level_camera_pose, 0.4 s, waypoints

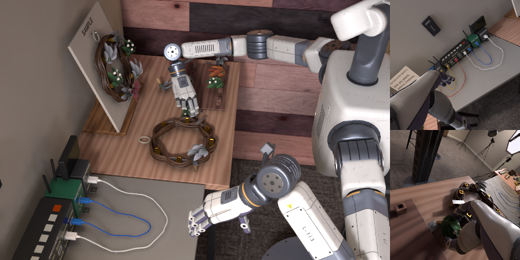R -6 1115 1390, 8 100 3, 35 0 -94, 48, tips 15 17 124, 24 81 126, 7 79 125, -9 40 63, -20 39 56. L 67 857 648, 0 100 0, 99 0 -12, 96, tips 15 12 123, 21 -106 124, 4 -106 125, -13 -107 122, -28 -104 102. Base. Camera 1141, 1 66 75, 100 -1 0
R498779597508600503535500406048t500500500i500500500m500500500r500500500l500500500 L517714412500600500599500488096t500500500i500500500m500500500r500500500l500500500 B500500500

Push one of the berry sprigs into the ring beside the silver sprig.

R498774597508600503535500406031t501511499i500493499m500494499r500500496l500500497
